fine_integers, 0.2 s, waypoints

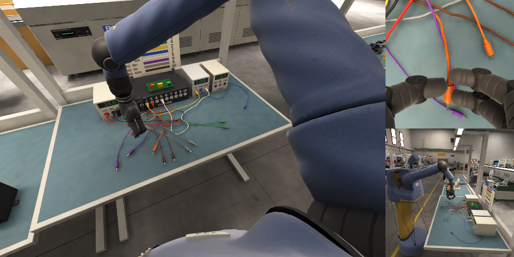R 647 118 106, -3 5 -100, -88 -48 0, 3, tips 0 -14 159, 15 9 160, -15 13 161. Base. Head -15 48. Camera 132 -24 640, 64 -17 -75, -26 -97 0
64690,11804,10563,-26750,15900,829,275,0,-1431,15879,1517,890,16041,-1517,1297,16091,0,0,0,-2602,8370

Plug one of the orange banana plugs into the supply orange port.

67068,15323,11024,-23458,20299,691,0,0,368,14657,1517,-490,15100,-1517,-399,15118,-1,-1,-3,-2599,8369
